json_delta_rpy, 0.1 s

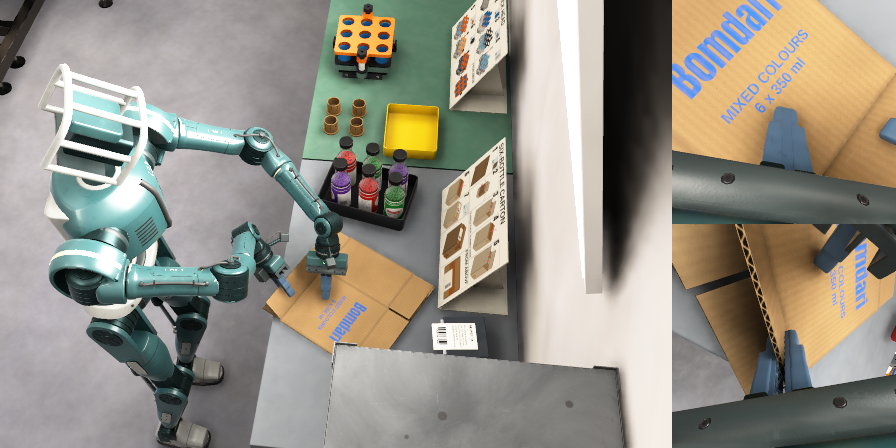R 435 12 885, 56 -33 -76, 66 -39 65, 4. L 539 18 877, 1 -55 -84, -100 1 -1, 0. Base. Camera 723 -1049 2703, -8 58 -81, 99 11 -2

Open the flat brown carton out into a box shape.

{"right": {"grip": 0.06}}
